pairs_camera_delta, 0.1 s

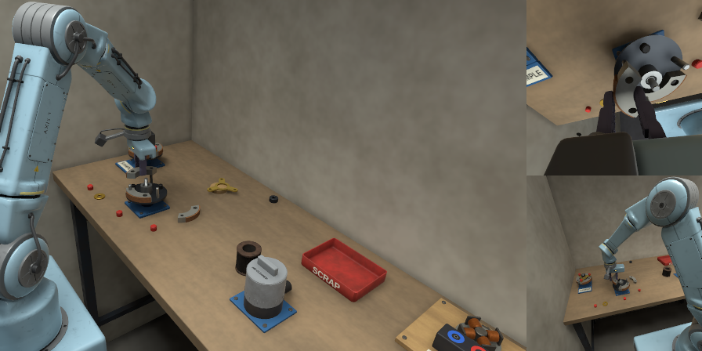R -339 -25 1155, -9 89 45, 56 42 -71, 25. Camera 633, 9 -89 -46

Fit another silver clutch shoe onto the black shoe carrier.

position x=+0 y=+2 z=+1 grip=-25
